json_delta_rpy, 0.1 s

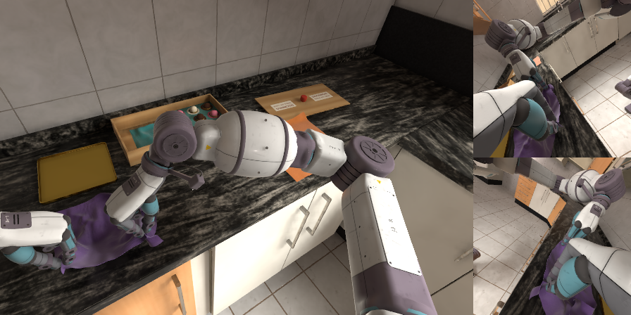R 602 1 96, 0 0 -100, -7 100 0, 0, tips 21 46 154, 25 62 154, 9 56 79. L 595 162 108, 1 0 -100, -6 100 0, 0, tips 22 -49 153, 24 -69 155, 9 -56 79. Base. Camera 226 -8 662, 61 -38 -70, -47 -88 7

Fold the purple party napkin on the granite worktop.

{"right": {"position": {"x": -0.3, "y": -1.4, "z": 9.9}}, "left": {"position": {"x": 0.1, "y": -1.2, "z": 7.3}}}
